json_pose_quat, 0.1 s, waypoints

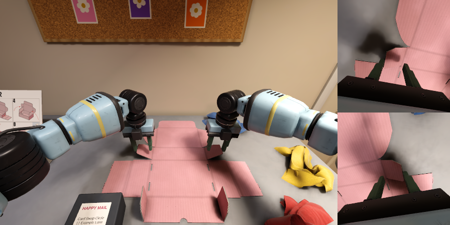R 655 -191 51, 0 7 -100, 0 -100 -7, 51. L 657 104 51, 0 -7 -100, 0 -100 7, 51. Base. Head 0 32. Camera 220 0 482, 85 0 -52, 0 -100 0
{"right": {"position": [0.655, -0.191, 0.051], "rotation": [0.037, -0.999, 0.002, 0.001], "gripper": 0.051}, "left": {"position": [0.657, 0.104, 0.051], "rotation": [0.035, 0.999, -0.001, -0.001], "gripper": 0.051}, "base": [0.000, 0.000, 0.000], "head": [0.000, 0.550]}

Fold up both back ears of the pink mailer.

{"right": {"position": [0.655, -0.161, 0.071], "rotation": [0.039, -0.999, 0.001, -0.001], "gripper": 0.050}, "left": {"position": [0.657, 0.074, 0.071], "rotation": [0.041, 0.999, -0.001, 0.003], "gripper": 0.049}}
